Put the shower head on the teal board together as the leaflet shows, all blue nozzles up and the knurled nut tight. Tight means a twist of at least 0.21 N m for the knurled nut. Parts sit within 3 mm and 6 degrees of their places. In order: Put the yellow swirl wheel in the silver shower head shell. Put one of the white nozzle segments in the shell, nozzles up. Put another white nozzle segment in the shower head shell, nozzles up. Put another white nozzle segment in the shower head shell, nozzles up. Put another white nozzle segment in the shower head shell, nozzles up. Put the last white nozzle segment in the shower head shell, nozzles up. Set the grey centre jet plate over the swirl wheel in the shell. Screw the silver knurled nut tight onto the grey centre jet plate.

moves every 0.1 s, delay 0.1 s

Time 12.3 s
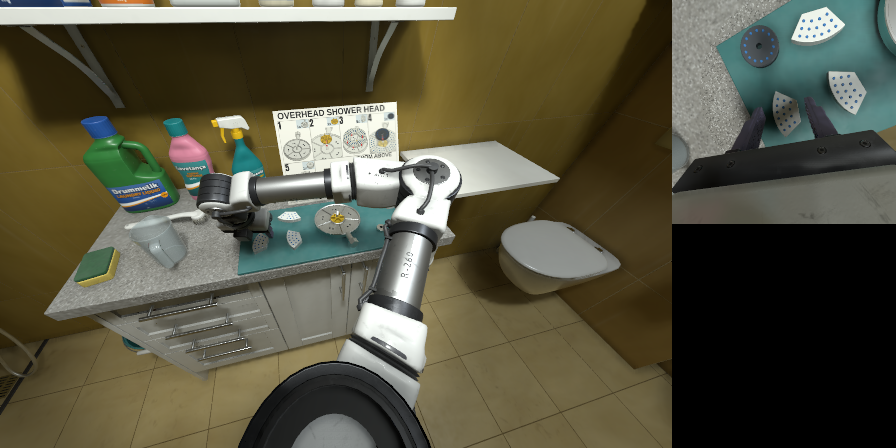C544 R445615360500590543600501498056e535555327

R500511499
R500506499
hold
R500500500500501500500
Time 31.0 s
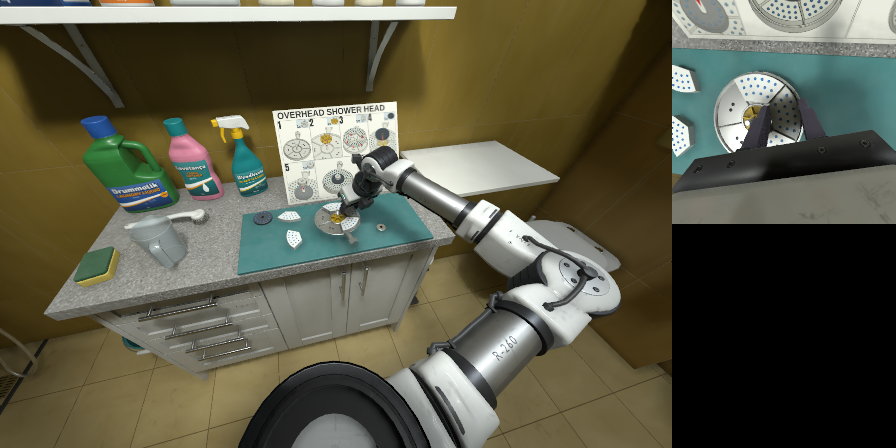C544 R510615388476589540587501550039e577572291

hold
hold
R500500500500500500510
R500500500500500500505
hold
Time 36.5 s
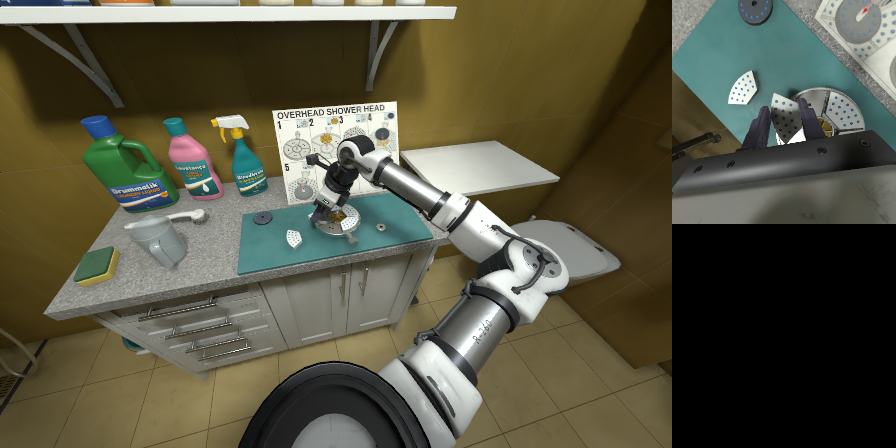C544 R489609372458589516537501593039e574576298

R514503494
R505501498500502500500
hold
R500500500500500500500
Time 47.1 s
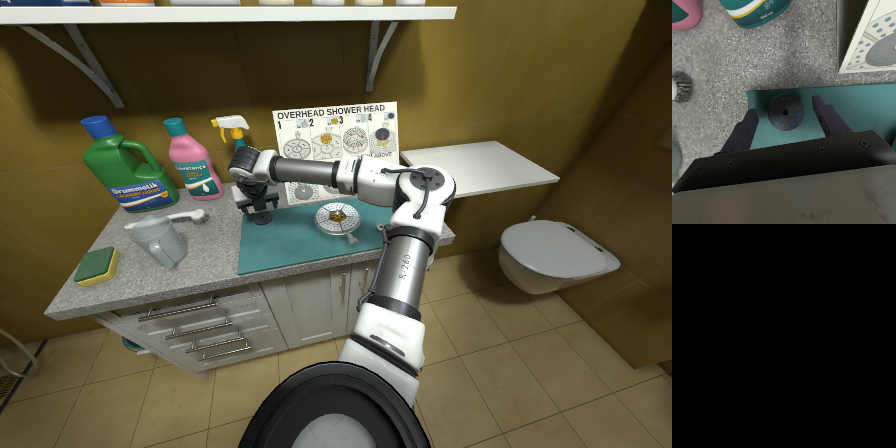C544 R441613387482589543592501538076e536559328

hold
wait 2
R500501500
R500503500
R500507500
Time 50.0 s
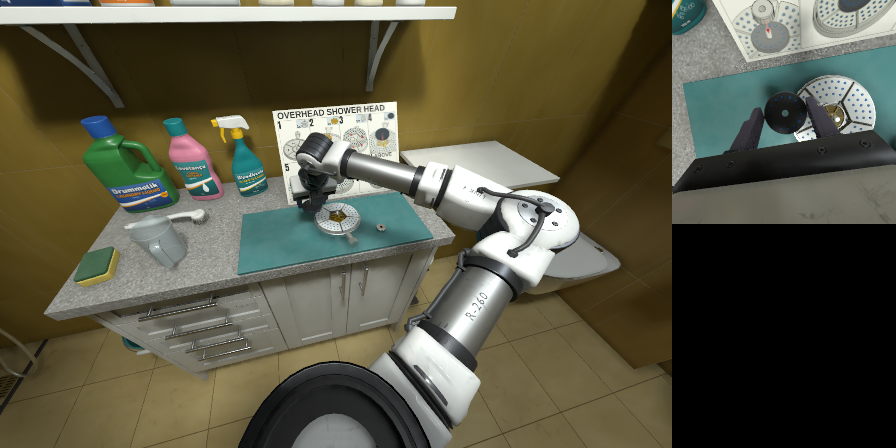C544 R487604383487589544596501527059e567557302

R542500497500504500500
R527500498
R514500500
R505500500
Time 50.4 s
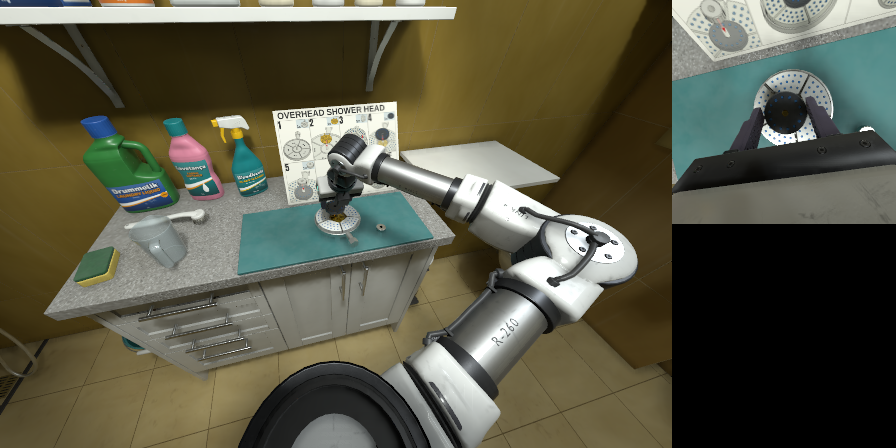C544 R499604382488589544597501524059e573558294

hold
hold
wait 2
R500502501
R501505502499500500500
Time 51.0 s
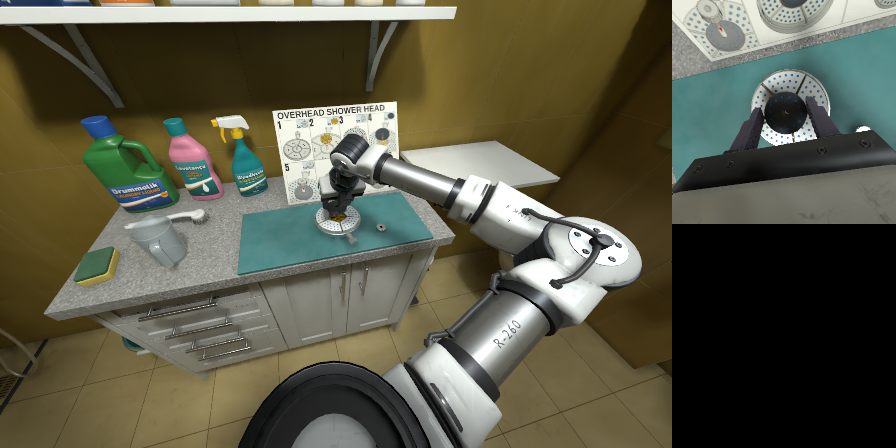C544 R500605382489589544597501523059e573558294

R501507501
R501508501
R501510500
R501512500
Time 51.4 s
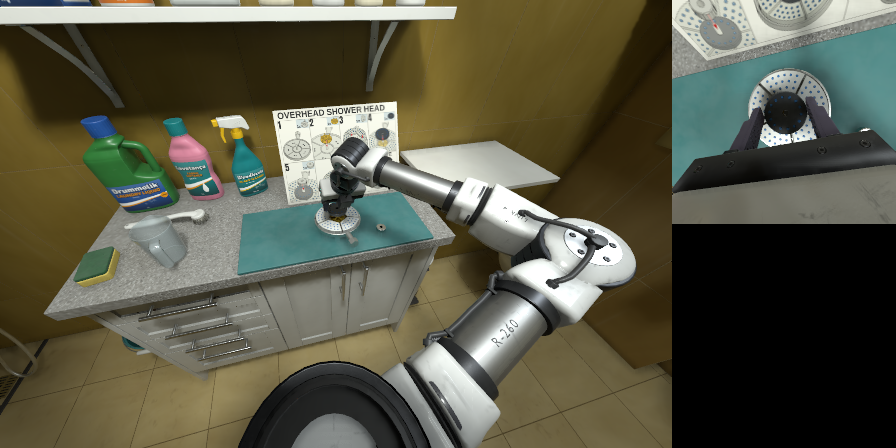C544 R500608382489589544597501524059e573560295

R500513499
R500511500
R500508500
R500505500
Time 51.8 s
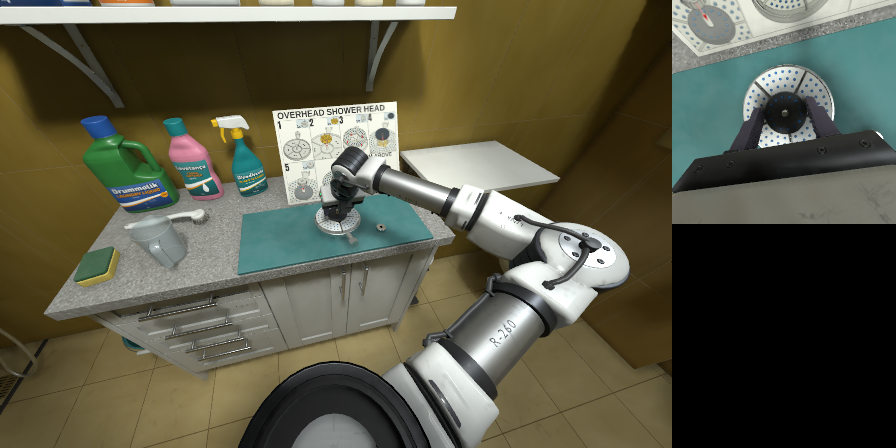C544 R501612382489589544597501523059e574562295

hold
hold
R500501500500500500510
hold
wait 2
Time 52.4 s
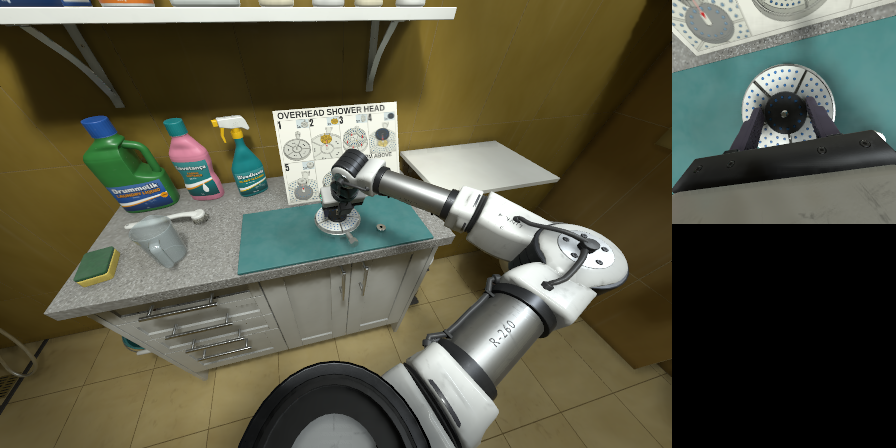C544 R501613382489589544597501523063e574562295

hold
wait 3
R500494500
R500488500500500500475
R500476500
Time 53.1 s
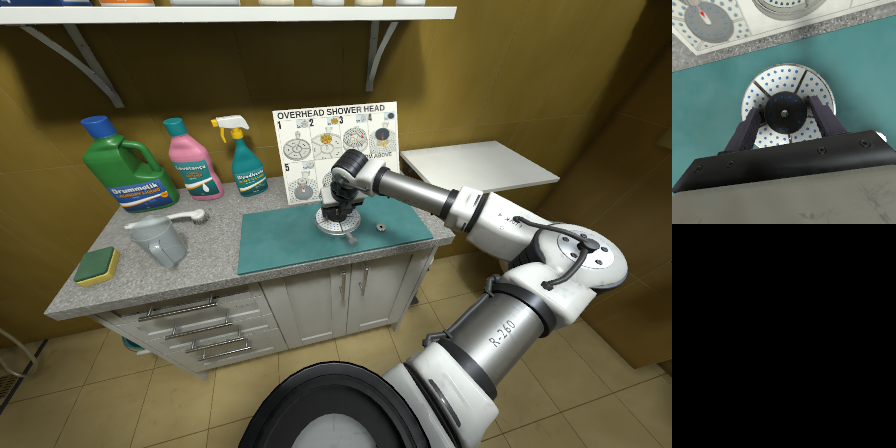C544 R500611382489589544597501524069e574561295

R500470500
R501473500500499499500
R503484499500497498500
R508495498498490495500
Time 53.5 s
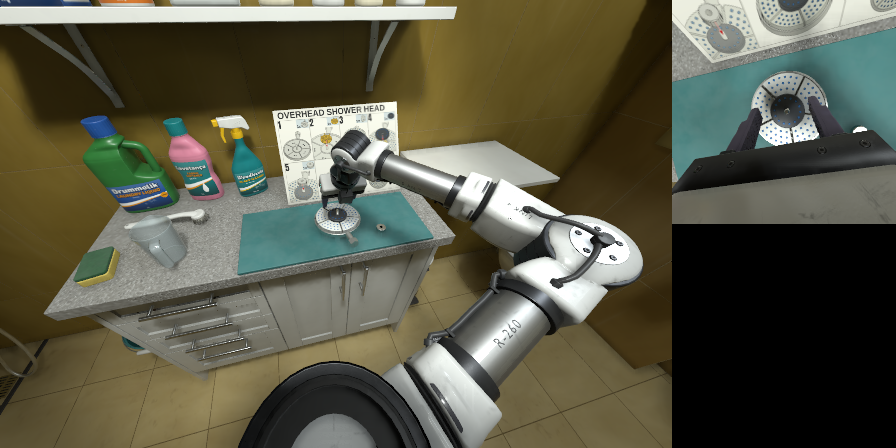C544 R501601382489589544597500524051e573556294

R514499497497483491500
R519500495496476488500
R522500493495471486500
R524501493494469486500
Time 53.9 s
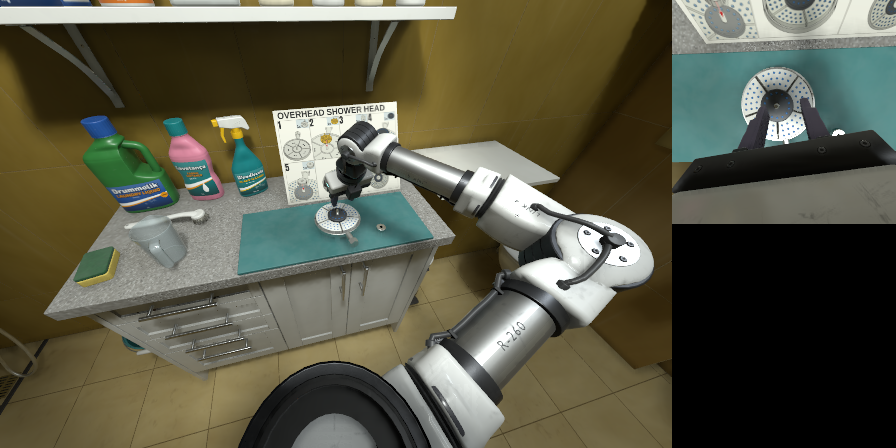C544 R506601380490592537587490548044e574556292

R525501493493468487500
R525501493493467488500
R525501493493466489500
R524501493493466490500
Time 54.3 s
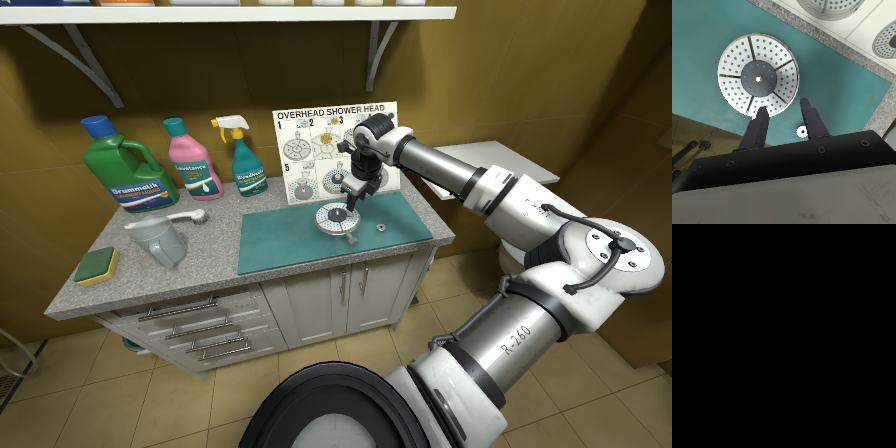C544 R516601377493597524555483582044e575556291

R525501493492466491500
R524501493492465492500
R524501493492465493500
R523501493492468494500
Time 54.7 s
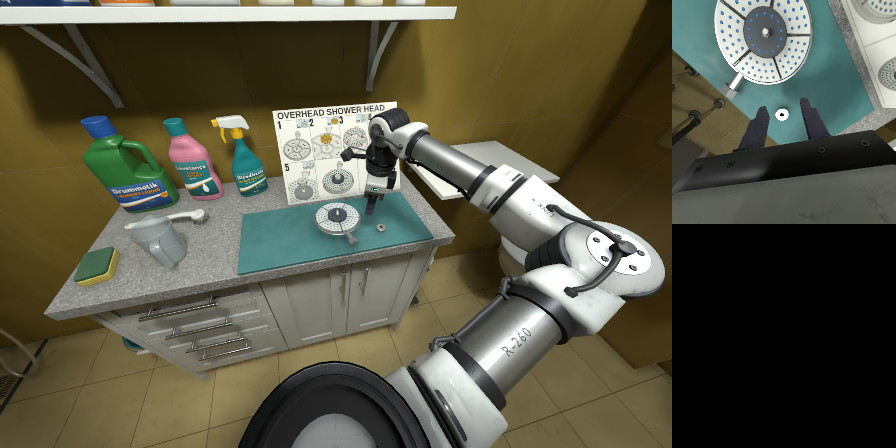C544 R526601374496599511509489599044e575557291

R521501494493471496500
R515503496494479497500
R509506498496487498500
R504514499498494499500
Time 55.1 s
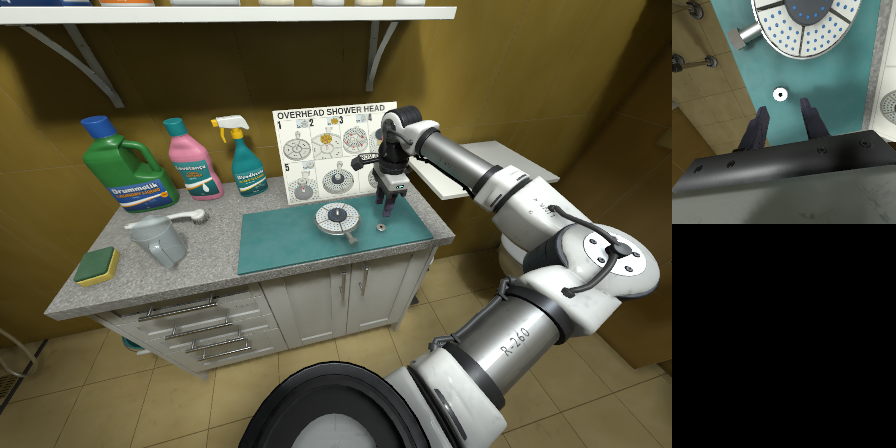C544 R533602372499600501474499596044e575558292

R502521499
R500525499
R499523500
R500516500
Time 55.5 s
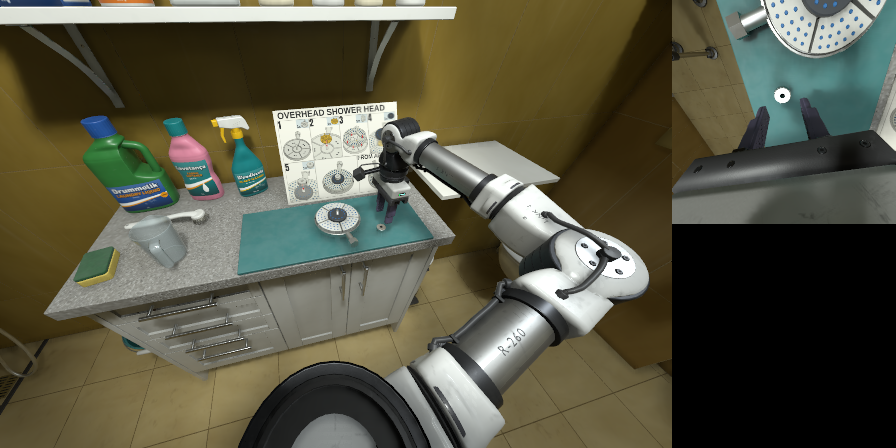C544 R534610372499600500470500596044e576562292

R500509500
R500504500
hold
hold
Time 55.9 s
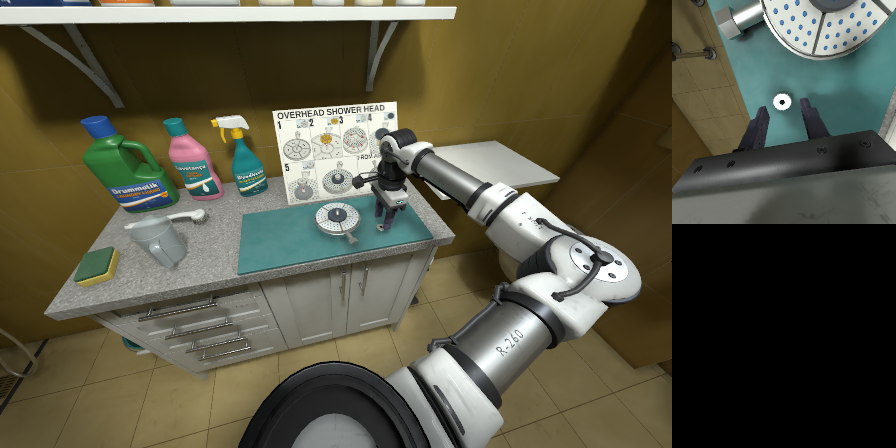C544 R534614372499600500471500596044e576564291

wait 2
R500501500
R500503500
R500508499500499500500
R499512499
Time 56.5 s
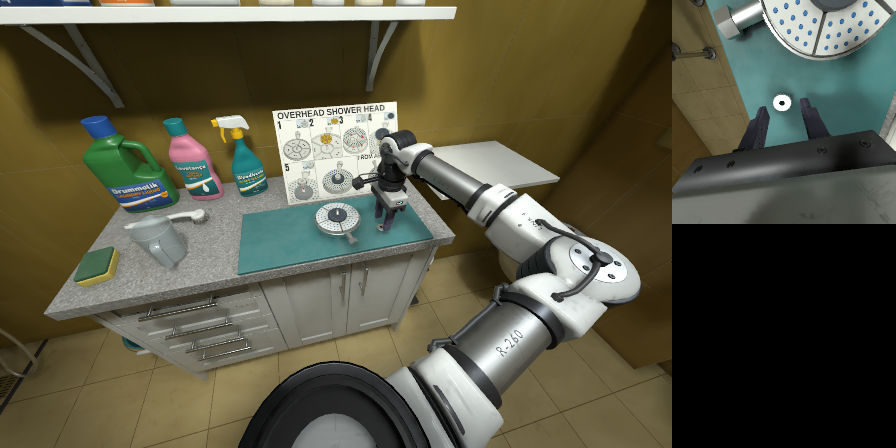C544 R534615372499600500470500595044e576564291

R499514498
R500514498500500500460
R500510499500500500460
R500506500500500500460
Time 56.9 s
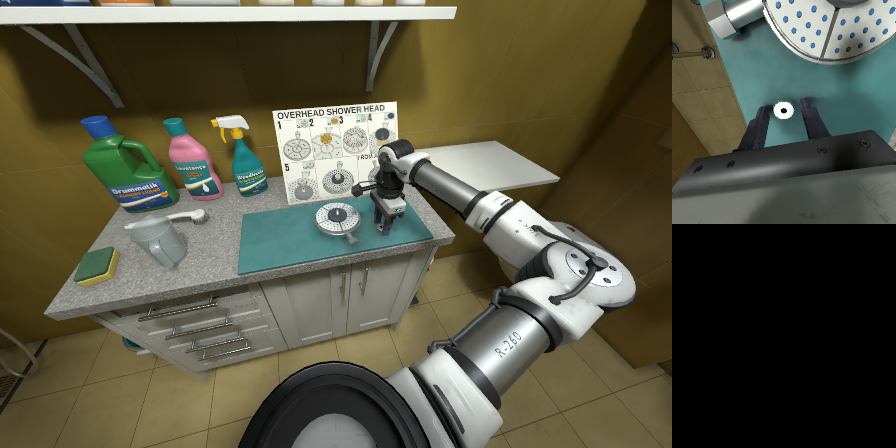C544 R534621371499600500470500595044e577567291

hold
hold
R500500500500500500466
hold
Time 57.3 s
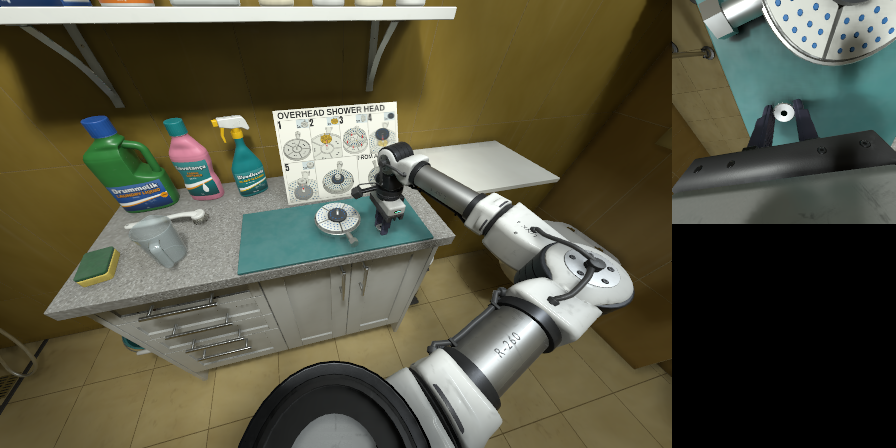C544 R534621371499600500470500595027e577567291

hold
R500494500
R499486500500498500500
R496472501500493500500
R491463503500486500500e493487508
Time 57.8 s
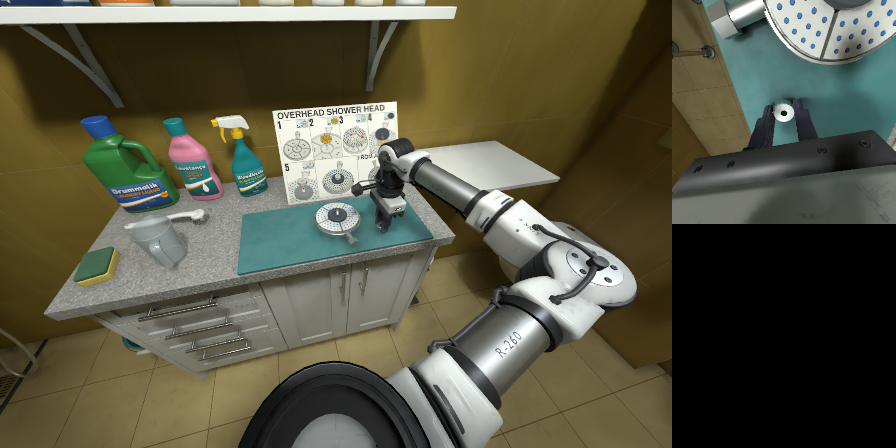C544 R533616371499600500466500594027e576565291

R484467505500477500500
R478479506500469500500
R475490507500464500500
R474496508500463500500
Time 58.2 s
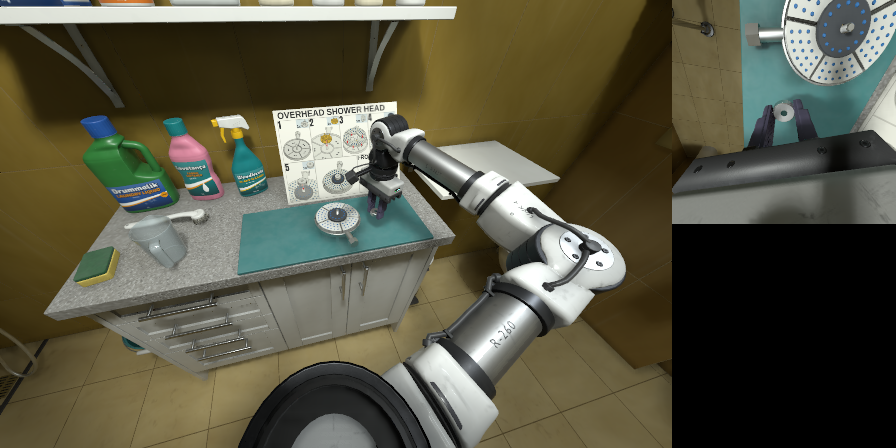C544 R526606373499600500433500574027e573562297

R473499508500462500500
R473500507500462500500
R474500507500462500500
R474500507500462500500
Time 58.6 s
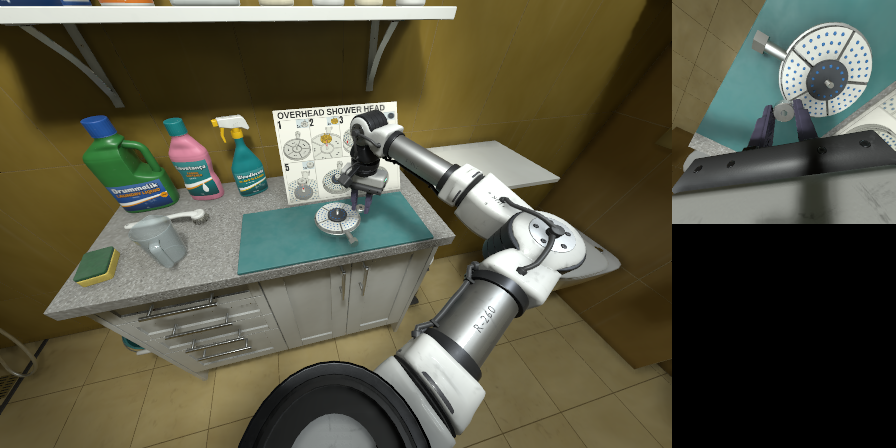C544 R515606376500600499405500531027e567563304

R474500508500462500500
R474500508500463500500
R476500507500466500500
R480500505500471500500
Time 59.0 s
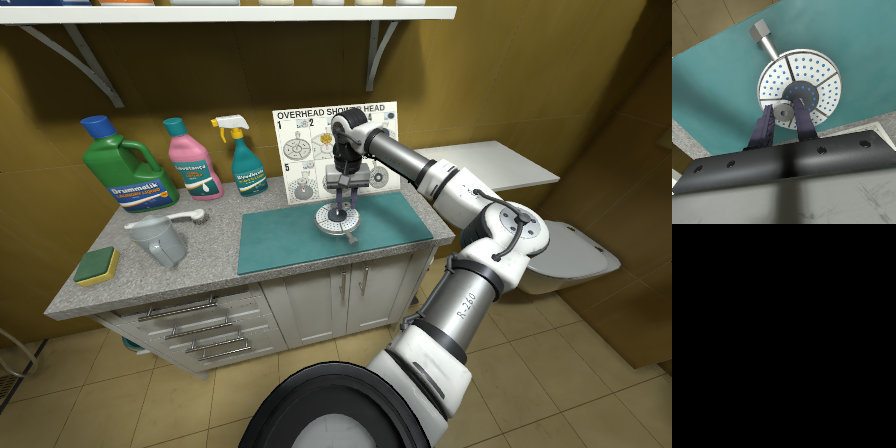C544 R505606380500600499402500480027e561564311

R487500503500480500500
R493500502500489500500
hold
hold
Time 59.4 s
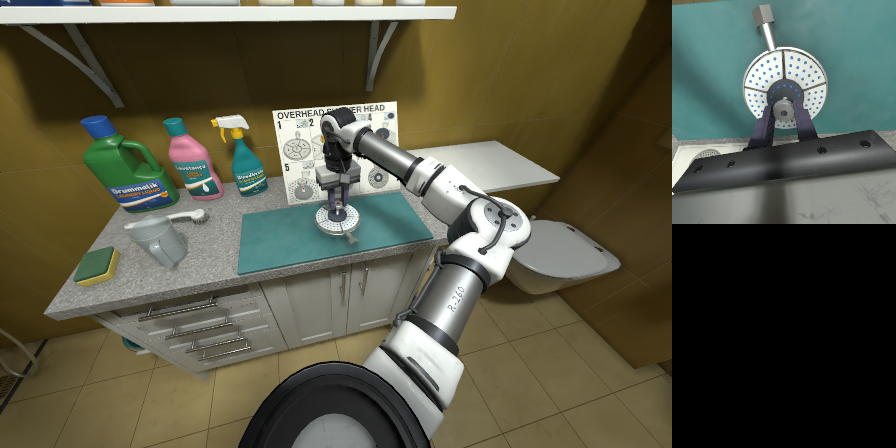C544 R501606381500600499408500462027e559565314

hold
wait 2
R499501499500497500500
R499503499500494500500
R499505499500492500500
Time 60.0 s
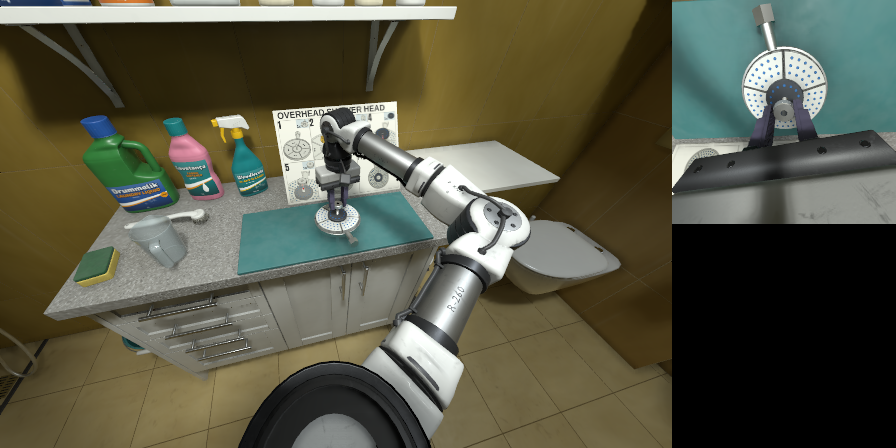C544 R501606380500600499409500458027e559565314

R500506499500493500500
R500507499500495499500
R500508499
R500509500500500500500
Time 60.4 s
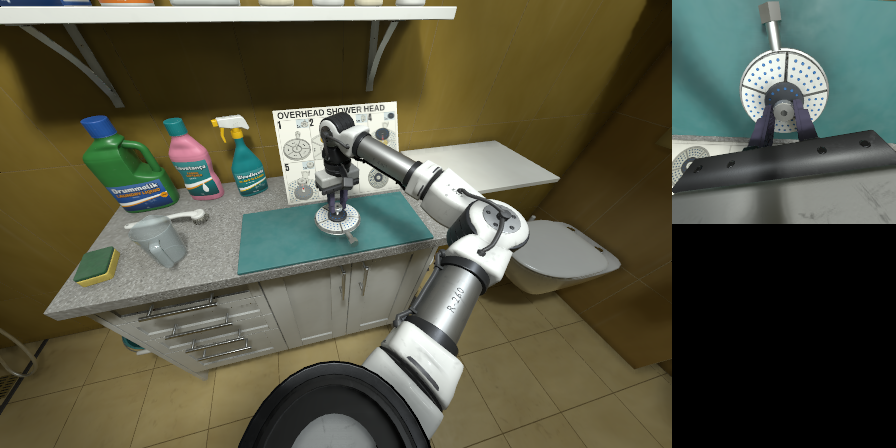C544 R501609380501600499412501452027e559566314

R500508500
R500505500
R500502500
R500502499
hold
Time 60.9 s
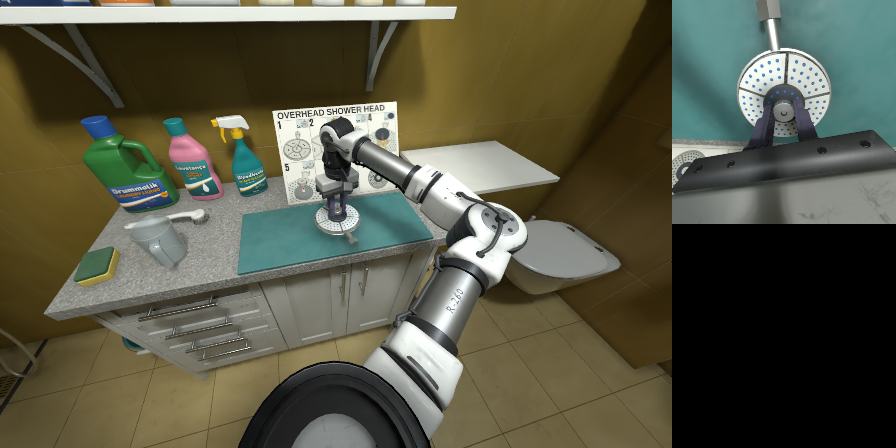C544 R501611380500600499412500452027e560568314

hold
R500502500500510500500
R500502500500522500500
R500502500500538499500
R500502500500551499500
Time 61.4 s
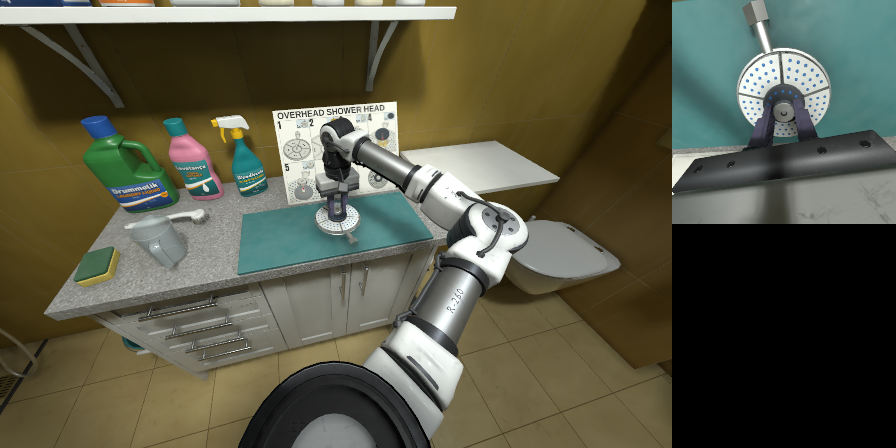C544 R501611380500600499403500477027e560567313

R500502500500558499500
R500502500501560499500
R500502500501560499500
R500502500500560499500
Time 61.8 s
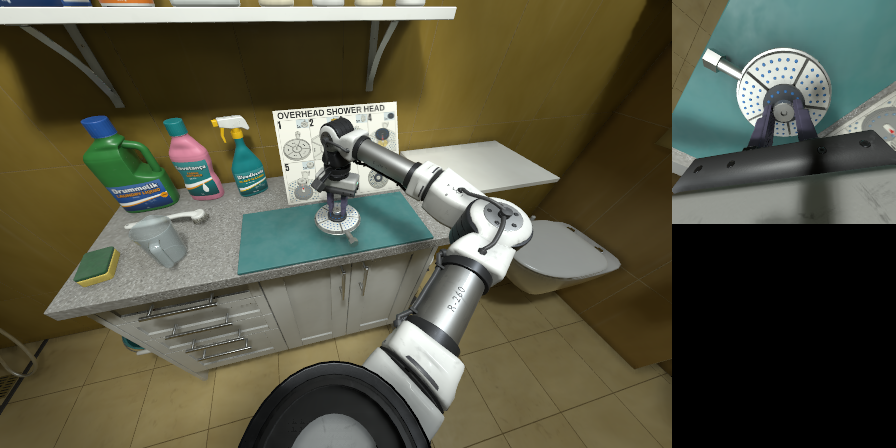C544 R501611380501600500416501554027e560564313

R500502500500559500500
R500502500500559500500e500496499
R500502500500560499500
R500502500500560499500
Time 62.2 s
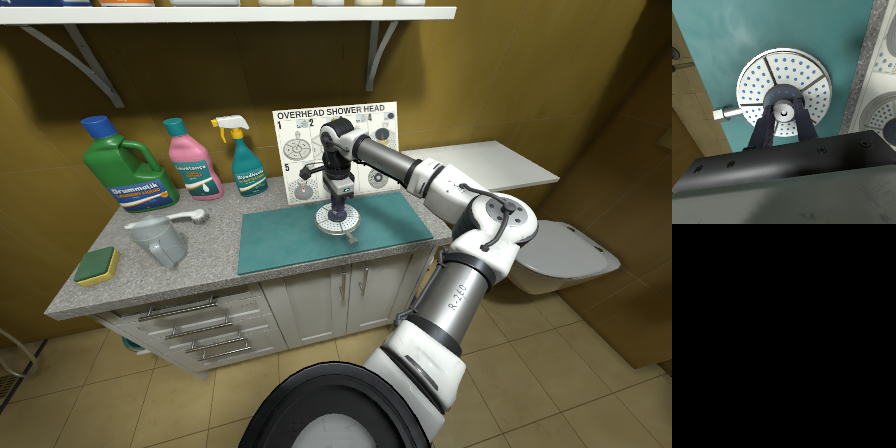C544 R501611380500600499481501598027e560561312

R500502500500560499500
R500502500500560499500
R500502500501560499500
R500502500501560499500
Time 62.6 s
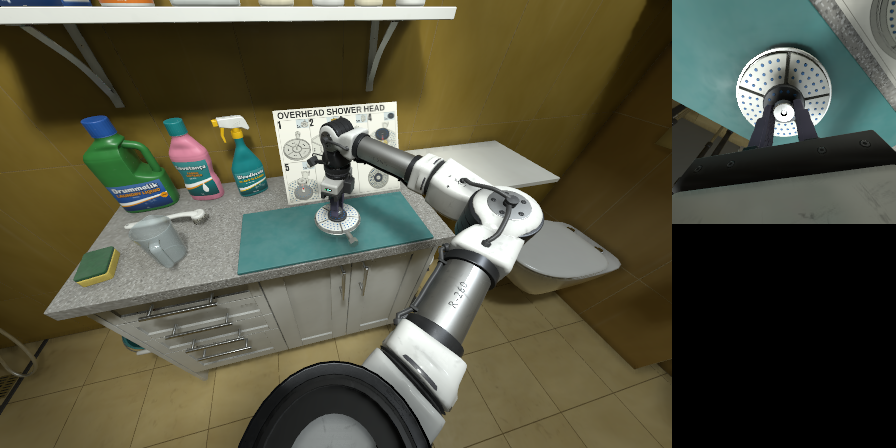C544 R501611380501600499558500581027e559558312

R500502500500560500500
R500502500500560500500
R500502500500560499500
R500502500500560499500e498490498
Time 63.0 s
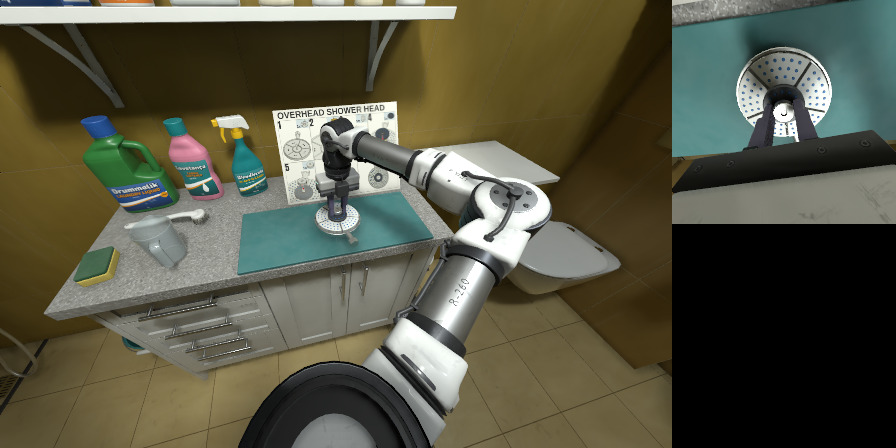C544 R501611380500600499599500513027e558553311

R501502500501560499500
R501502500501559499500
R501502499500559499500
R501502499500560499500e499497500
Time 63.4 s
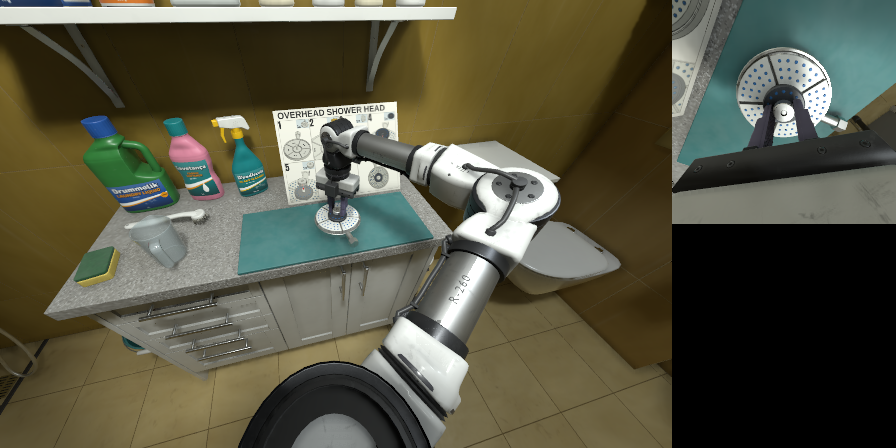C544 R501611380500600500578500437027e557549310

R501501499500560499500e501503501
R501501499500560499500
R501501499500559499500e499499500
R501501499500557499500e500503501
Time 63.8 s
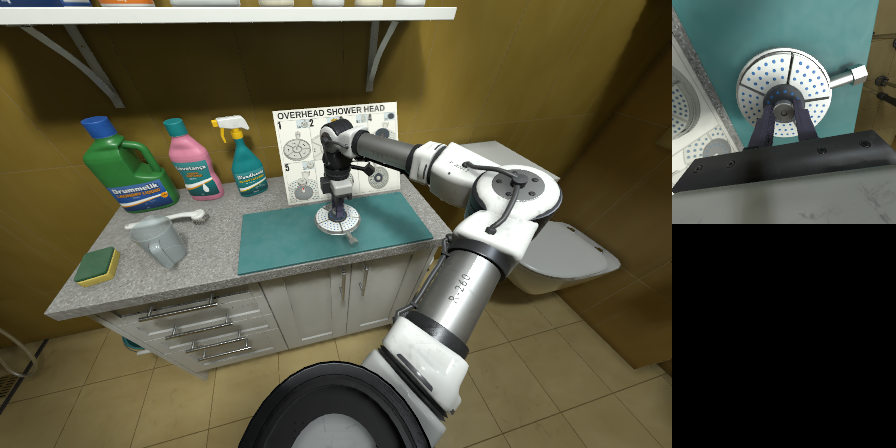C544 R501611380501600500508500400027e557548310

R501501499500547500500
R501501499500534500500
R501501499500519499500
hold
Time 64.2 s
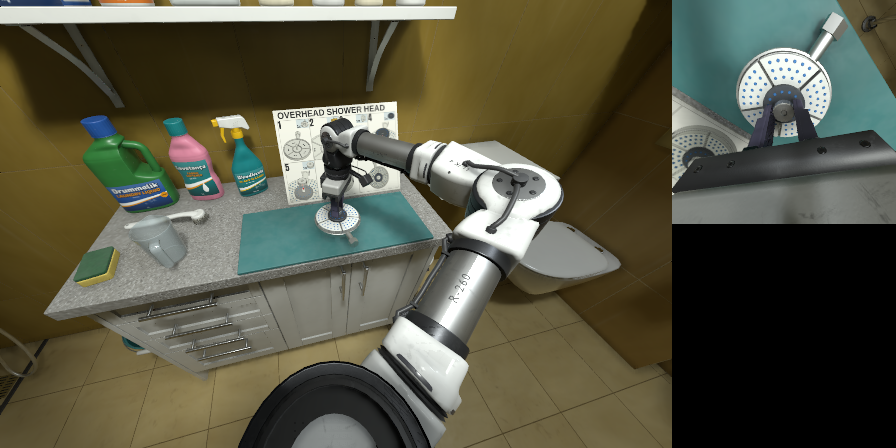C544 R501611380500600500459500409027e557548310

hold
hold
R501501499499500500510
R501501499499500500509
hold
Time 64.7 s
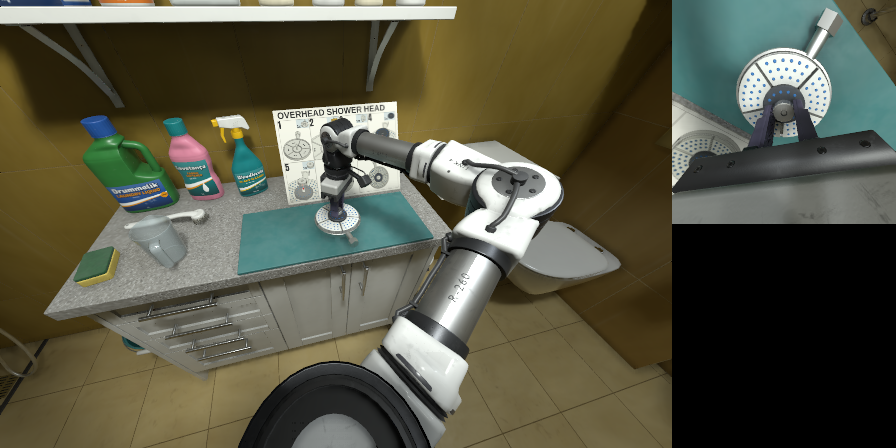C544 R501611380500600499458499409035e557548310

hold
R500500500500494500500
R500500500500485500500
R500500500500471500500
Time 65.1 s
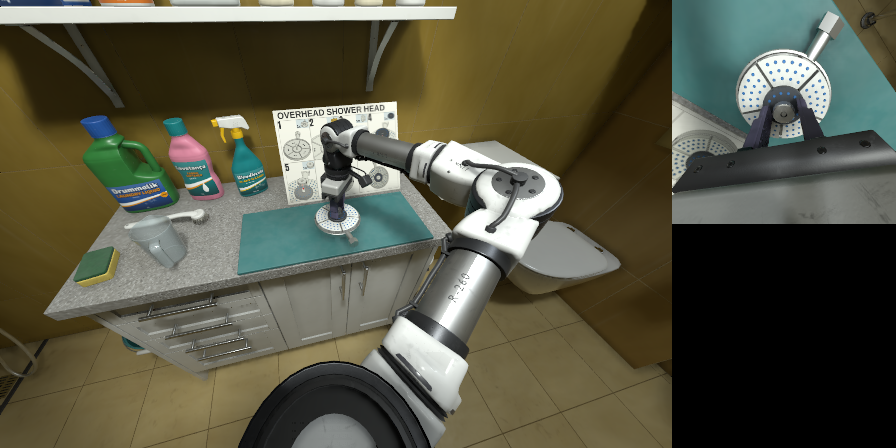C544 R501612380500600499466499406036e557548310

R500500500500456500500
R500500500500445501500
R500500500500441501500
R500500500500441500500
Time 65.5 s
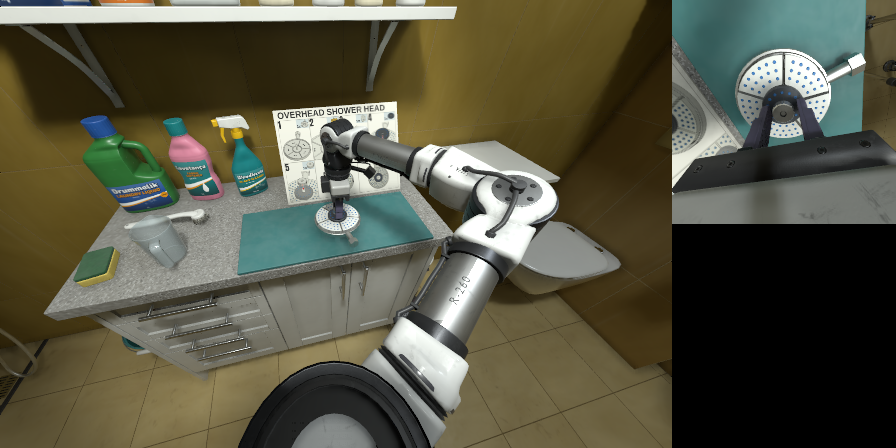C544 R501612380500600499533499406036e559553310

R499499501500441500500
R499500500499441500500e502514503
R500500500499441500500
R500500500499441501500
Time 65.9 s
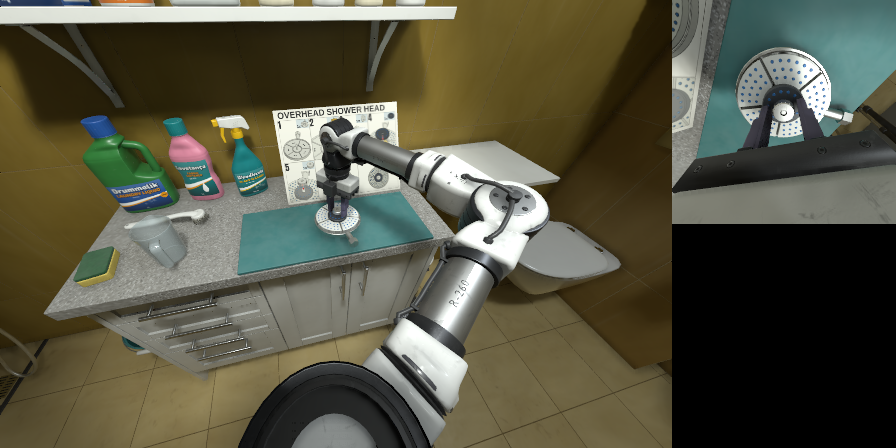C544 R501612380501600499591499459036e559557312

R500499501500441501500
R500500500500442501500
R500500500500442500500
R500500500500441500500
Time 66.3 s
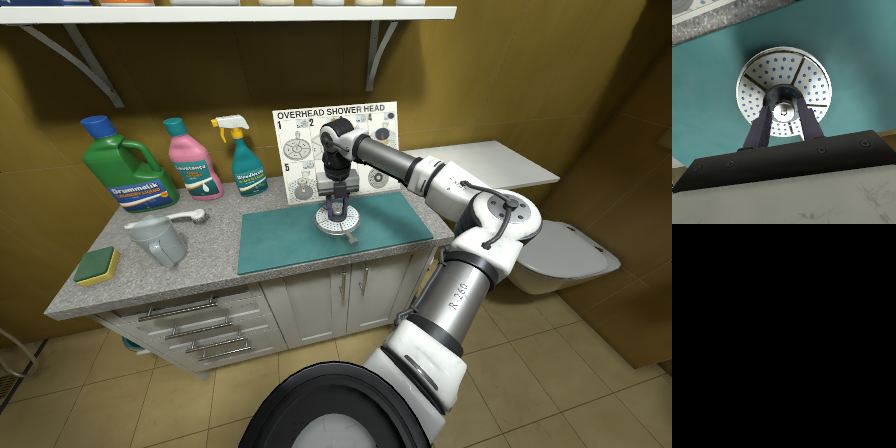C544 R501611380501600499593500537036e560561312

R499500500499441500500
R500500500499441501500
R500500500499441501500
R500500500500441501500
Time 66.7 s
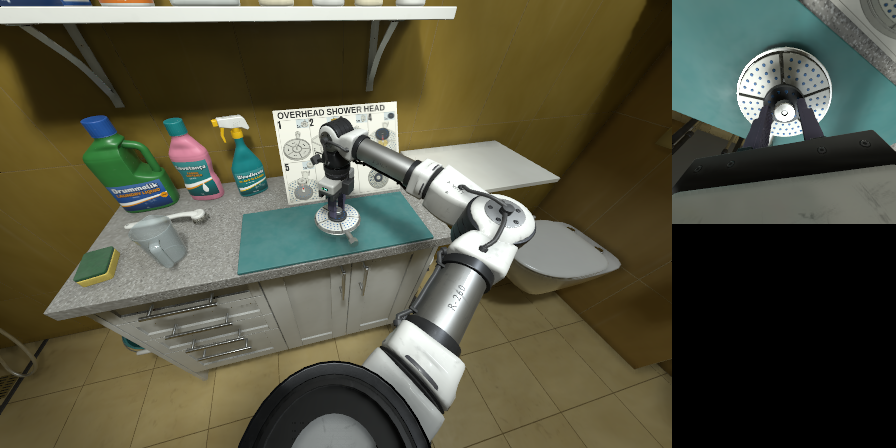C544 R501611380500600499536501593036e560564313

R500500500500441500500
R500500500500441500500
R500500500499441500500
R500500500499441501500
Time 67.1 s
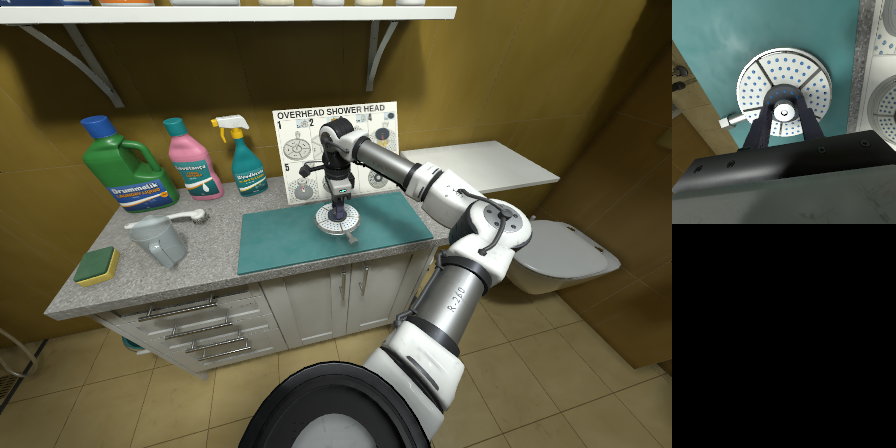C544 R501611380501600499457501590036e560566313

R500499500499441501500
R500500500500441500500
R500500500500441500500
R499500500500441500500e500494499
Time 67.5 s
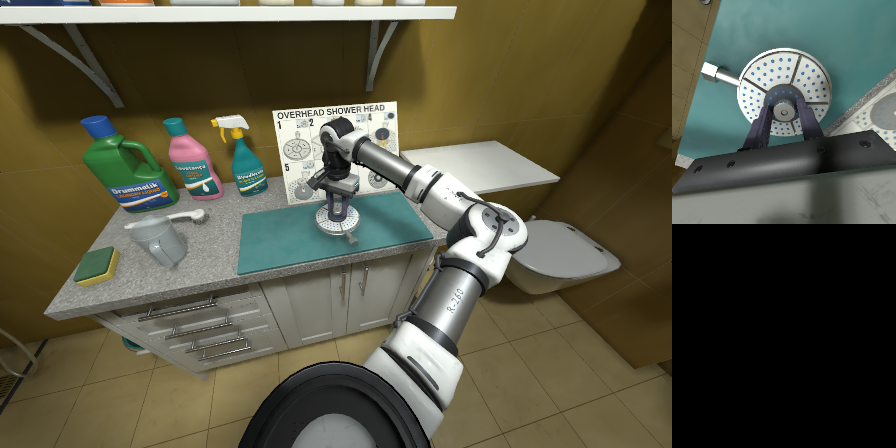C544 R501611380501600499405501531036e560568313

R500500500499442501500
R500499500499448500500
R500500500499460500500
R500500501500475500500
